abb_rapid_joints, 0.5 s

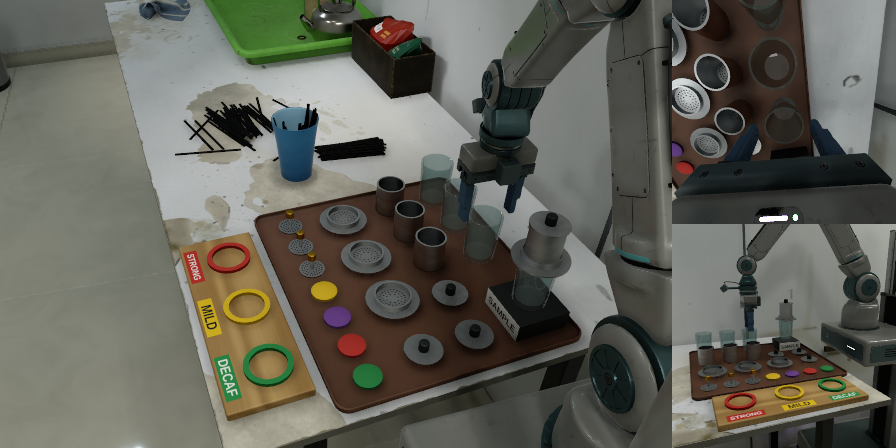R joints 3 26 -6 116 4 39 -11, 503 -61 104, 0 0 -100, 0 -100 0, 73. Torso joints 449. Camera -229 427 743, 74 -23 -63, -29 -96 2
MoveAbsJ [3.0,25.6,-5.9,115.6,4.0,39.1,-11.5], vmax, fine, tool0;
g_MoveTo 73.0;
Set_torso [448.8];

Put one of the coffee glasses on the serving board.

MoveAbsJ [3.4,27.9,-5.6,116.2,4.4,36.1,-11.8], vmax, fine, tool0;
